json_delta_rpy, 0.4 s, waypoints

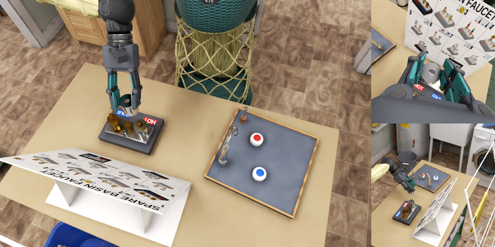R 738 -156 233, 66 8 -75, 12 -99 0, 43. Camera 1110 117 834, -47 -14 -87, -17 98 -7

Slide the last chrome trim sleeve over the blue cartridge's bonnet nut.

{"arm": {"position": {"x": -14.8, "y": -87.1, "z": -41.8}, "rotation": {"roll": -0.2, "pitch": 0.3, "yaw": -7.8}, "grip": 0.37}}
